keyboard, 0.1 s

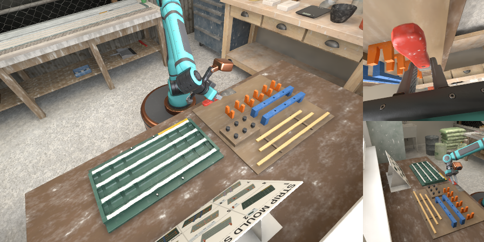R 121 612 708, 59 72 37, -54 0 84, 25. Base. Camera 695, -7 74 67, 100 9 0

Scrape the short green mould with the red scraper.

> a16 r3 s18 k1 j2 x25
